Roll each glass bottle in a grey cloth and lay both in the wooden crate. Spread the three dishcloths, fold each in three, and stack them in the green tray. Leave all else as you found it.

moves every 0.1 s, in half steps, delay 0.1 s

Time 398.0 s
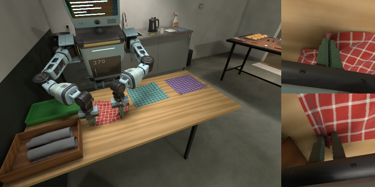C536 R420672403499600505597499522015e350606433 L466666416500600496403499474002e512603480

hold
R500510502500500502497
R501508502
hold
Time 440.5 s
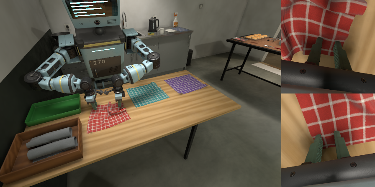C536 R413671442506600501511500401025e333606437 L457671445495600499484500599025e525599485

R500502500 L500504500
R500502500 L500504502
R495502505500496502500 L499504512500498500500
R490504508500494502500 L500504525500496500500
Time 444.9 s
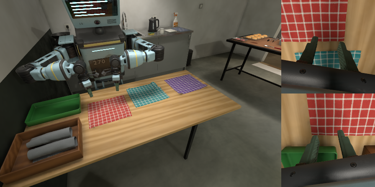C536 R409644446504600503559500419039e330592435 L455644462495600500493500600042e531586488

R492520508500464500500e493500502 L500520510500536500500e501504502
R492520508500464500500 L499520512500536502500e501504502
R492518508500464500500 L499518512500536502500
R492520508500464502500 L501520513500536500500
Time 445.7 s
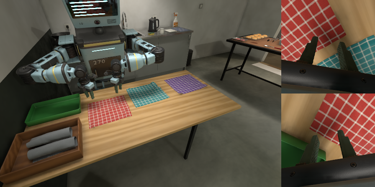C536 R406652449502600504592500461039e328595437 L455652467495600502545500589042e532590489

R492520508500466500500 L501520513500536500500
R492520508500466500500 L502520511500536500500
R492520508500464500500 L500520510500536500500
R492522508500464500500 L499522512500536500500
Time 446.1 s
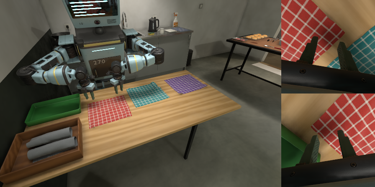C536 R404656451501600505599500487039e327597438 L456656469496600504568500573042e532592489

R494524509500466502500 L499524512500534500500
R496526509500468502500 L497526512500530500500e497504497
R496528509500470500500 L497528512500530502500
R493530511500470500500e500506500 L496528509500530500500
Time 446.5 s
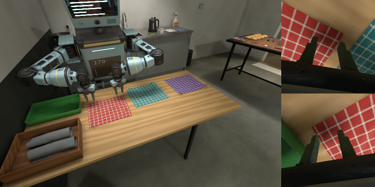C536 R403662453499600505599500513039e327599438 L455662472497600504584500554042e531594489

R495530511500470500500 L495530511500530500500
R498528510500472500500 L496528509500528500500
R497516505500482500500 L499516506500518500500
R498506501
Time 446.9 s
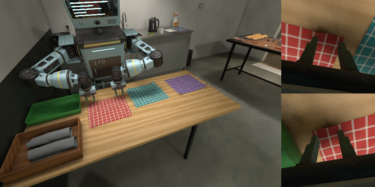C536 R402668455498600505594500533039e328601438 L454668474498600505594500535042e530597488

R500500500
hold
R500502500 L500502500
R500514500 L500514500
R500524500 L500524500
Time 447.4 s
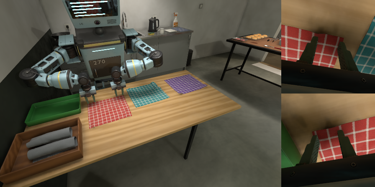C536 R402668455498600505594500534039e328601438 L454668474498600505594500534042e529597488

R502518500 L500518500
hold
hold
hold
R500500500500500500503 L500502500
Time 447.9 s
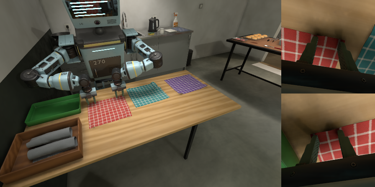C536 R402671456498600505594500534039e328603438 L454671474498600505594500534042e529599488

R500504500500500500503 L500504500
R500506500 L500506500
R498508500500500500497 L500506500500500500497
L500508500
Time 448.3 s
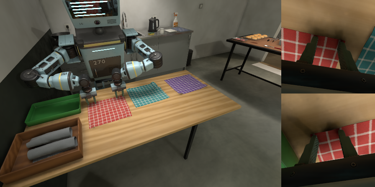C536 R402672455498600504594500534041e328603438 L454672474498600505594500535042e529599488

hold
R500508500501500502496 L500508500500500500497
R502508500 L498506500
R502506500500500500495 L498506500502500500494
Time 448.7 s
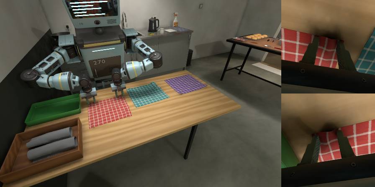C536 R402672456498600504594500534035e328603438 L454672474498600504594500535036e529599488

R502506500 L496506499
R501506502502500500495 L496506499500500500495
R503506503 L496506499
R504508501500500502494 L496506499500500500495
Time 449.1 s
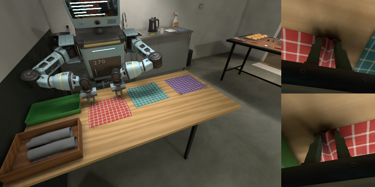C536 R403672456498600505594500534026e329603438 L453672474498600505594500535026e528599488

R504506501 L494506499
R502506500502500500495 L494506499502500500494
R504506501
R504508501500500500495 L496506499500502500495
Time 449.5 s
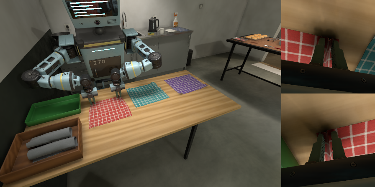C536 R404672456498600505594500534015e330603438 L452672474498600505594500535015e527600487

L497506497
R503506503502500500495 L497506497502500500495
R507506504502500500495 L493506496502500500495
R507506504 L492508498
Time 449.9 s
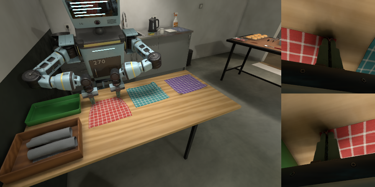C536 R405672457498600504594500534003e331604437 L451672473498600505594500534003e526600487

R504508501 L496506499
hold
hold
R500506500
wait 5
R501486496510502502500 L499484498507500504500
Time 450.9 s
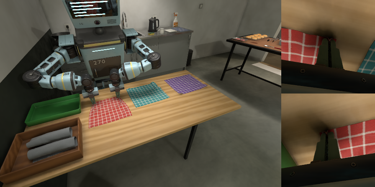C536 R405672457498600504594500534003e332604437 L451672473498600505594500534003e526600486

R504466493517502506500 L502464492515500508500
R505458487519500507500 L503456486519500509500
R505462487519500507500 L505462487519500507500
R506466483519500507500 L506466483519500507500
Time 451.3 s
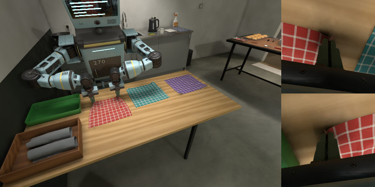C536 R406666455495599514594500534003e333601436 L451666471494599514594501534003e527598487

R507470479519500507500 L508470477519500507500
R510474476519500505500 L510474474519500507500
R510478474519500507500 L510478474517500506500
R511482470519500507500 L511482472517500506500
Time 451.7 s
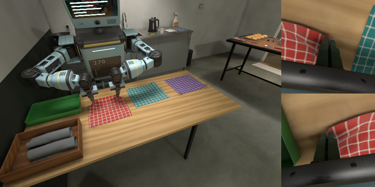C536 R407659451490596528594500534003e336598434 L453659467490596528594500534003e527596486

R512484468517500506500 L511486470519500507500
R510490467517500506500 L512490468519500507500
R512494468517500506500 L510494465517500508500
R512500468519500507500 L510500465517500508500
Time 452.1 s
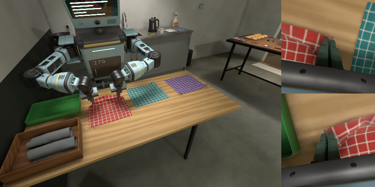C536 R410656444486590541594500534003e341598432 L456656461485590541594500535003e525597485

R512504468519500507500 L512504468517500506500
R512508468517500506500e541502493 L512508468519500507500
R509510469517500506500 L512510468519500507500
R509514471517500508500 L511516470517500506500
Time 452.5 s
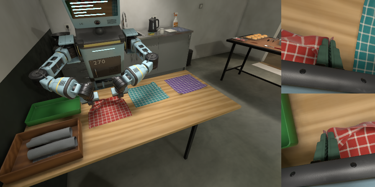C536 R412656437482583553594499534003e349599431 L458656453480583552594501535003e519599482

R508520473517500508500e550508498 L511520472517500506500
R510522476517500506500e552502498 L508522475517500506500
R508522477517500506500e549506501 L507522479515500506500
R503516486 L505516489510500502500
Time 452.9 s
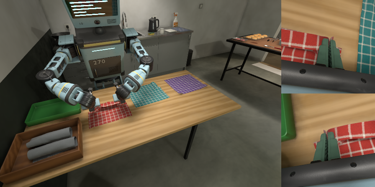C536 R414660431477574563594500534003e360601430 L460660447476574563594500535003e510603479

hold
L500500500
R500500502500500500500
hold
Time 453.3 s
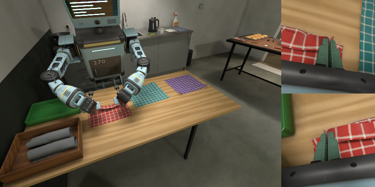C536 R415662430476571567594500534003e364602430 L461661446475571566594500535003e506605478

hold
R500504500504500501500 L500504500503500503500
R500506500508500502500e516500500 L500506500507500504500
R500508500509500504500e520498501 L500508500509500504500
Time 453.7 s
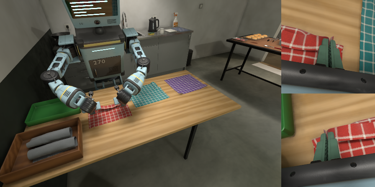C536 R415662430476570567594500534003e364602431 L461662446475570567594500535003e505605478

R500506498507500504500e520500501 L500508500510500502500
R500508500508500502500e518506502 L500508500508500502500
R500508500508500502500 L498506500508502502500
L500506500
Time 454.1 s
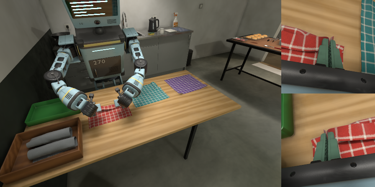C536 R415664429474565572594500534003e369602431 L461663446473565571594500535003e500607477

L500502500502500500500
L502500500
hold
hold
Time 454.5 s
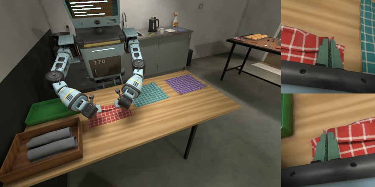C536 R415664429474563573594500534003e370603431 L461664446473563573594500534003e497608477

R496502499502500500539 L502500500500500500539
R495502497 L506502499
R495502497 L506502499
R495500497 L506502501
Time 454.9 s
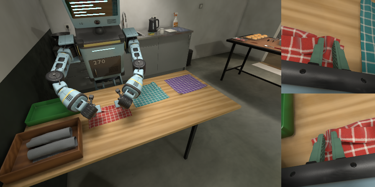C536 R414665429474562574594500534021e370603431 L462664446473563573594500535025e498608477

R493500496 L508502502
R495502495 L508502500
R495502495 L506500499
R495502495 L506500499
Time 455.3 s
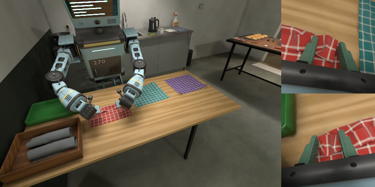C536 R413665428474562574594500534042e369603431 L463665446473563573594500535042e499608477

R497500487496500499500 L508500492498500500500
R503498480494500499500 L510500482494500499500
R506498477494500499500 L512498476494500499500
R506498475494500499500 L512498476494500499500
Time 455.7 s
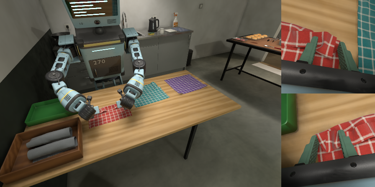C536 R413665426474564572594500534042e370603431 L465665444473564572594500535042e497607477

R506498475494500499500 L511500478494500499500
R506496475492500498500 L511498478493500496500
R506492477485500494500 L509492478485500494500
R508488477478500491500 L509488478478500491500
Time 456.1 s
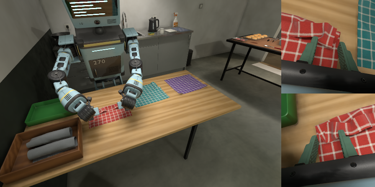C536 R414664420475568569594500534042e374602431 L467664439474568569594500535042e491606475

R509486480474500490500 L511486480474500490500
R509484480473500492500 L507484479473500492500
R508484477473500492500 L507482479475500492500
R507486479476500490500 L507484481476500490500
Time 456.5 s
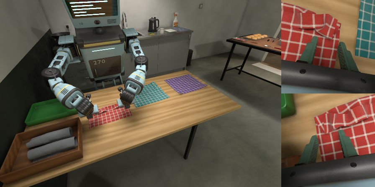C536 R416661416480581556594500534042e367596430 L469661435480581555594500534042e503600476

R503490486485500494500 L503490488485500494500
hold
L500500498
hold
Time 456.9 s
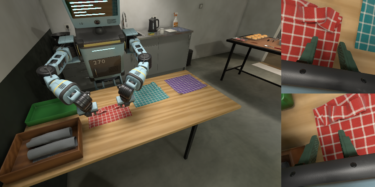C536 R417659413484587546594500534042e363593429 L470659432483587546594500534042e508597477

R500502498498500500500 L500500498498500500500
R505502489491500496500 L503502486491500496500
R510502476483500494500 L508504475481500493500
R512502468477500492500 L509504469477500492500
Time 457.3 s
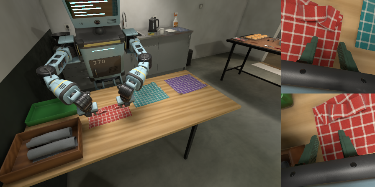C536 R417660412485589543594500534042e363593429 L470659431484589543594500534042e508596477

R514504468475500492500 L510504467478498491500
R513506472476500490500 L507506469478498491500e510482502
R510510474478500491500e486488499 L506510473475500492500
R508516475477500492500 L508516477475500492500
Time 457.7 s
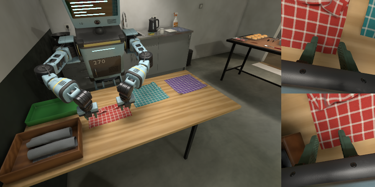C536 R420661405490596527594500534042e360591429 L472660424490596528594500535042e511594477

R509522480477500492500 L507524479477500492500
R508528483477500492500 L504528482479500493500
R505528487479500493500 L503528486481500491500
R504518493 L502518492487500495500
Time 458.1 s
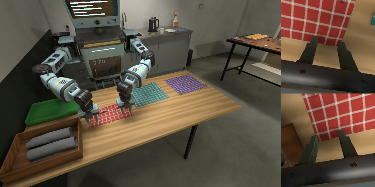C536 R422665401496599511594500534042e357590429 L474665419495599511594501534042e514593479

R500506498497500497500
hold
R500500500
R500500500500500500492 L502500500500500500492
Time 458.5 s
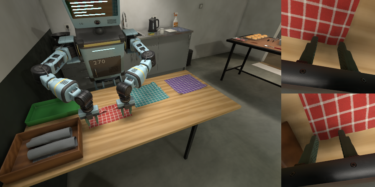C536 R422667400498600505594500534042e356591429 L474667418498600505594501534042e515594479

R498504500 L503504503
R494510501 L507510506
R490514500 L506512508
R492512500 L506512508
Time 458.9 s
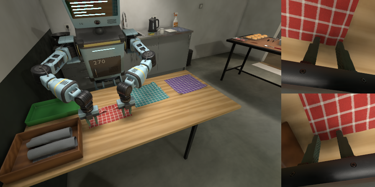C536 R422668400498600505594500534034e355592429 L475668419498600505594500534034e516594480

R494512499 L503512505
R498512500 L501512502
hold
hold
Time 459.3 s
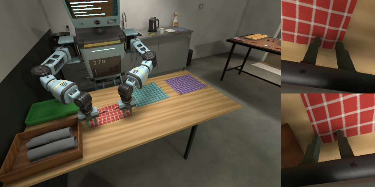C536 R420671400498600505594500534034e355593429 L475671420498600505594501534034e517595480

hold
R500502502 L498502500
R500506500 L498506500
R500510500 L500508500
R500510500 L500508500
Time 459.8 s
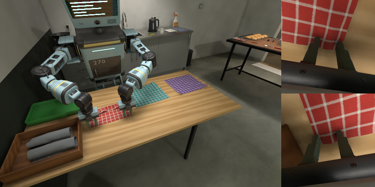C536 R420672400498600505594500534034e355593429 L475671420498600505594501534034e517596480

R500510502 L500510500
hold
R501510502501500502494 L500510500502500500494
R503510503 L498510500
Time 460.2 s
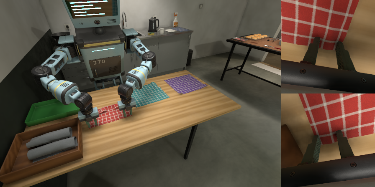C536 R420672400499600505594500534034e355594429 L475672420498600504594500534034e516596480

R504510501500500500493 L496510499500500500494
R504510501 L494508499
R502510500502500500494 L496508499502500500494
L496508499
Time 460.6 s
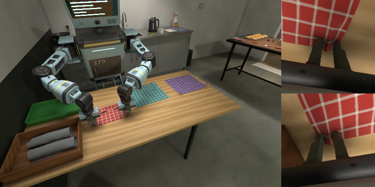C536 R421672400499600505594500534022e356594429 L475672420499600504594500535022e516596480

R501508502501500502494 L498508500502500500494
L496508499
R502510500500500502495 L498510500500500500494
R506510501500500500495 L494510499500500500494
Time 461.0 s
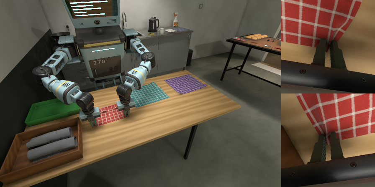C536 R422672400499600505594500534010e357594429 L473672419498600505594500534011e515596479

R500510500 L500510500
hold
hold
hold
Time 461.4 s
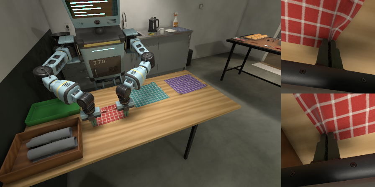C536 R423672401499600505594499534003e357594429 L472672419498600504594501534003e514596479

R497488505501500502500 L501488504
R495464511 L498466508
R493446513500500502500 L498450510
R491444519 L496446518502500499500
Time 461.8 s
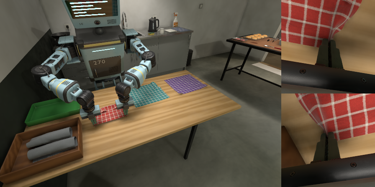C536 R423668402498600506594500534003e356592429 L472667419498600504594500534003e515594479

R490444524 L494446525
R489442528 L491442529
R486440534 L490442535
R487440538 L489440538
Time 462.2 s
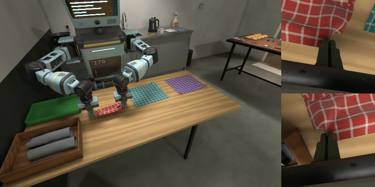C536 R421655408498600505594500534003e351586429 L470655425498600505594500534003e519588481

R486440540 L486440540
R484440539e474466506 L487440538
R487440538e478464507 L487442538
R487440538e480466507 L486440540
